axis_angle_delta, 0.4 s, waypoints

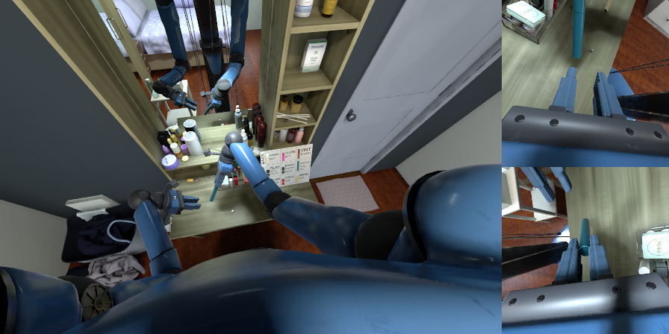R 478 73 187, -40 46 -80, 91 8 -41, 16. L 410 182 152, 5 -73 -68, -94 -27 22, 27. Base. Camera 99 -12 893, 52 -10 -85, -19 -98 0

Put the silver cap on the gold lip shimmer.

right position: 0.4 -3.1 0.0; rotation: -0.10 -0.77 0.63 28.9; gripper: 0.0
left position: -1.4 3.3 -3.0; rotation: 0.41 -0.49 -0.77 29.2; gripper: 2.3
base: 0.0 0.0 0.0
